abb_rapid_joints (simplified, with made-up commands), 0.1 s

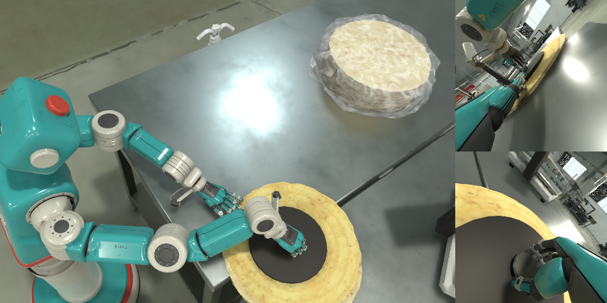R joints 98 45 -43 41 -148 80 -134, 497 -414 31, 16 7 -98, 51 -86 3, 33, tips 9 8 82, 14 51 83, 2 52 83, -8 46 80, -19 46 72. L joints 99 -20 -86 52 72 -31 19, 410 -254 -8, 13 -40 -91, -47 78 -41, 8, tips 37 -68 49, 14 -82 76, 3 -90 78, -9 -85 75, -26 -81 56. Torso joints 126. Camera 136 -549 898, 37 40 -84, 82 -57 8
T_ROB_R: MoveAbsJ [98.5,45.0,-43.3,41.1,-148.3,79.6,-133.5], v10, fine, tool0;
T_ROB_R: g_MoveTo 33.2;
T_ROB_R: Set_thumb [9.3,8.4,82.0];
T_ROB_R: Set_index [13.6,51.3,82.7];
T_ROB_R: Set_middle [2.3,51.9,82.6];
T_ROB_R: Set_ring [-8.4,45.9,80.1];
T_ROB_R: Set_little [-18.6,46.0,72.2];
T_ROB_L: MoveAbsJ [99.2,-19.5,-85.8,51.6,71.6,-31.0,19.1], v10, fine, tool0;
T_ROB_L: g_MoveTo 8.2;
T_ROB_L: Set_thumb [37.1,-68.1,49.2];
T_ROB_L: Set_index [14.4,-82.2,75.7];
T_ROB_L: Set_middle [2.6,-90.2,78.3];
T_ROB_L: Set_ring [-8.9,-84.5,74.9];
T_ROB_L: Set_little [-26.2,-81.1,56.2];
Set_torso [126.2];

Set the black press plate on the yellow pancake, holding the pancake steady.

T_ROB_R: MoveAbsJ [98.7,44.9,-43.3,40.8,-148.3,79.7,-133.7], v20, fine, tool0;
T_ROB_R: g_MoveTo 33.6;
T_ROB_R: Set_thumb [9.3,6.4,82.0];
T_ROB_R: Set_index [13.6,53.4,82.8];
T_ROB_R: Set_middle [2.3,54.0,82.6];
T_ROB_R: Set_ring [-8.5,47.9,80.1];
T_ROB_R: Set_little [-18.6,48.5,72.2];
T_ROB_L: MoveAbsJ [99.2,-19.6,-85.8,51.4,71.7,-31.1,18.9], v10, fine, tool0;
T_ROB_L: g_MoveTo 7.0;
T_ROB_L: Set_thumb [36.9,-68.1,49.4];
T_ROB_L: Set_index [14.5,-80.6,76.4];
T_ROB_L: Set_middle [2.4,-88.7,78.8];
T_ROB_L: Set_ring [-8.8,-82.8,76.0];
T_ROB_L: Set_little [-26.3,-81.7,55.7];
